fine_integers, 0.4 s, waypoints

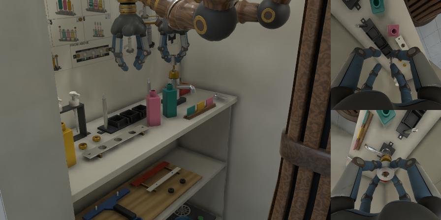R 616 -231 1059, 0 0 -100, 98 -20 0, 42, tips 0 -30 177, 29 0 178, 0 31 177, -33 0 177. L 590 46 1085, 0 0 -100, -98 -21 0, 46, tips 0 32 179, 33 0 179, 0 -33 179, -33 -1 179. Base. Camera -252 820 1354, 61 -70 -37, -75 -66 -1
61596,-23092,105858,-24321,-19886,64,4186,0,-3000,17738,2893,0,17776,2,3147,17744,-3252,2,17748,59008,4605,108459,24431,-19691,-16,4563,0,3236,17899,3269,34,17899,6,-3288,17853,-3297,-50,17871,0,0,0

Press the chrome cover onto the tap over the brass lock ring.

61878,-23111,104858,-24330,-19877,25,2695,0,13,15919,-1491,-13,14781,5,-1122,14852,1099,-15,14864,58993,4640,108441,24473,-19682,4,4634,0,3244,17899,3260,42,17903,6,-3277,17857,-3342,-50,17872,0,-1,1
